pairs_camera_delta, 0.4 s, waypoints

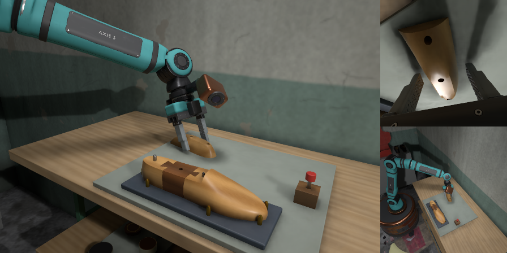R 16 47 732, 27 96 1, 72 -21 66, 69. Base. Camera 1156, 3 -94 -33

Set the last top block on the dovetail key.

position x=+0 y=+2 z=+0 rotation rx=+0.0 ry=+0.0 rz=+0.0 | base forward=+0 left=+0 turn_left=+0.0
